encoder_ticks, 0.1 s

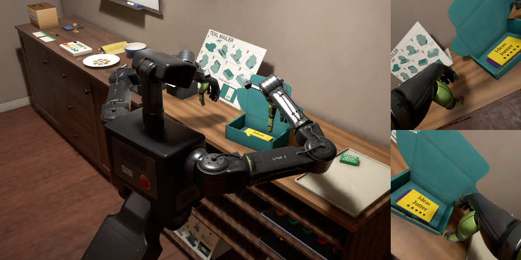R joints 92 37 -68 105 64 -94 59, 523 -126 126, 0 0 -100, 100 5 0, 80, tips 15 -1 125, 21 94 126, 4 95 125, -13 95 122, -27 93 108. L joints 94 51 -69 113 72 -89 51, 488 183 136, 0 0 -100, -99 15 0, 47, tips 15 -16 124, 21 -78 125, 4 -78 125, -13 -79 121, -27 -80 109. Torso joints 309. Base. Camera -675 -811 878, 64 59 -50, 68 -74 -1
3091,2469,1270,3246,2771,980,2720,80,15,-1,125,21,94,126,4,95,125,-13,95,122,-27,93,108,3121,2623,1268,3335,2872,1031,2633,47,15,-16,124,21,-78,125,4,-78,125,-13,-79,121,-27,-80,109,309,0,0,2048

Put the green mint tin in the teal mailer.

3069,2554,1297,3249,2807,1020,2612,74,15,3,125,21,91,126,4,90,125,-13,90,122,-28,91,108,3120,2622,1268,3335,2872,1031,2633,47,15,-17,124,21,-77,125,4,-77,125,-13,-79,121,-27,-80,109,309,0,0,2048
